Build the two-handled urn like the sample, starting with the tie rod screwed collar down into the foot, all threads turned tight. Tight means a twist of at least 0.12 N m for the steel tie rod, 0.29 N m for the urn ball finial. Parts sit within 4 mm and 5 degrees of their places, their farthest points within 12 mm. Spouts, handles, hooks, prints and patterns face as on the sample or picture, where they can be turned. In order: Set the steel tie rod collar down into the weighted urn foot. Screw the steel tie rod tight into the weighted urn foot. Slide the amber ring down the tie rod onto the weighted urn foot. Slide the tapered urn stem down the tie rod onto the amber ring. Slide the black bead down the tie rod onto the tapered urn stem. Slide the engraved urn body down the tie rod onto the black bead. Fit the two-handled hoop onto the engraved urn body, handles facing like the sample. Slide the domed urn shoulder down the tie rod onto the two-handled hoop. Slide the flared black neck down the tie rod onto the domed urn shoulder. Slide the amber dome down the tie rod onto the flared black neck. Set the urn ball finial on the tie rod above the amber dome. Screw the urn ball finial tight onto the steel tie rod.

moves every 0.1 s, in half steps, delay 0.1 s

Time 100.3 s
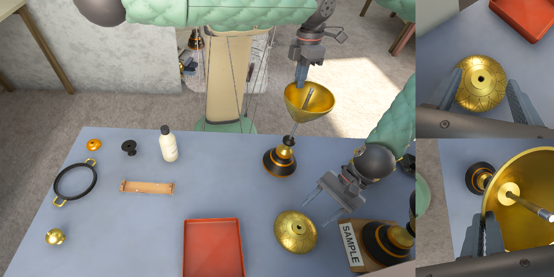C551 R570612392504597477516477404005e445544384 L576664310447577465445500583062e677572423

R497582503499500498500e503556497
R499564503
R499548503
R499528503
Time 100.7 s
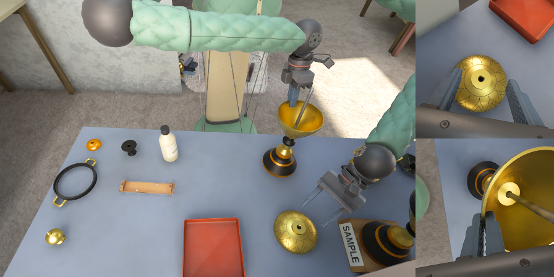C551 R570633392504597478516477404005e446555383 L576664310447577465445500583062e677572423

R497516503
R497504503
hold
R498496501
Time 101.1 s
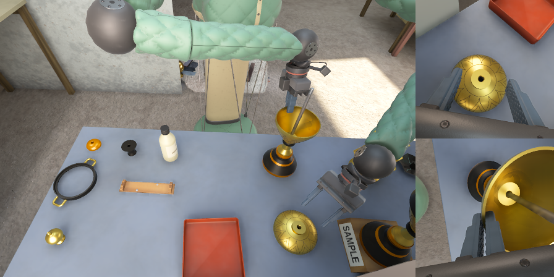C551 R570639392505597477515477404005e446558383 L576664310446577465445500583062e677572423

hold
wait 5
R498498501500500500512
hold
hold
